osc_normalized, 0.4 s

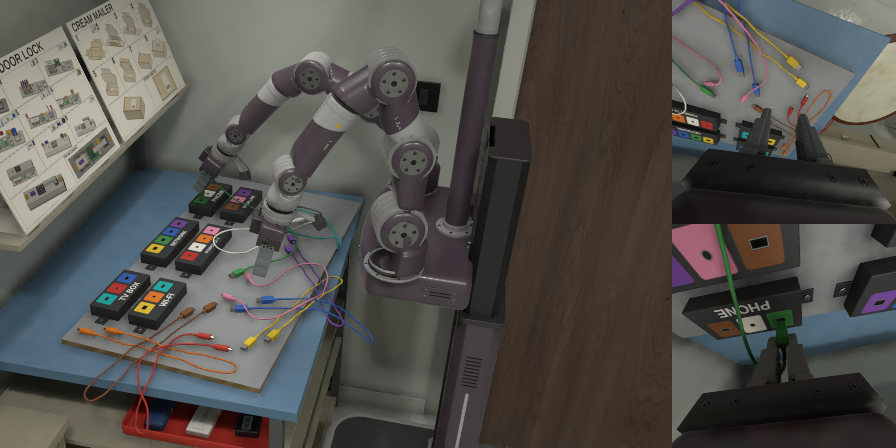R 651 -230 93, 53 -5 -85, 9 100 0, 15. L 332 262 202, 24 3 -97, -10 99 0, 36. Base. Camera -19 1512 1074, 14 -85 -51, -98 -19 6

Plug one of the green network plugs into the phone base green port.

[0.004, -0.002, -0.056, 0.000, 0.000, 0.000, 0.89, 0.000, 0.000, 0.000, 0.000, 0.000, 0.000, 0.24, 0.000, 0.000, 0.000]
